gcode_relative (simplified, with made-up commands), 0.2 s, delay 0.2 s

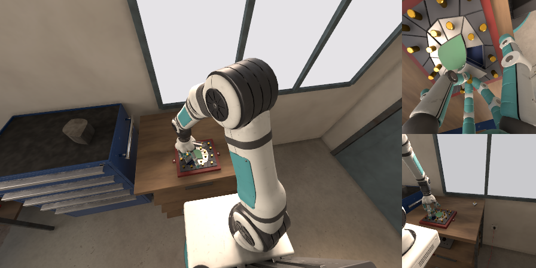R 450 185 76, -2 -1 -100, -22 98 -1, 6, tips 0 -11 147, 89 -29 145, 7 9 147, -6 9 147, -95 -30 143. Base. Camera 16 176 804, 61 -10 -79, -16 -99 0

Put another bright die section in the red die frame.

G91 G1 X0.2 Y0.2 Z-4.2 A0.0 B0.0 C0.0 S0.0
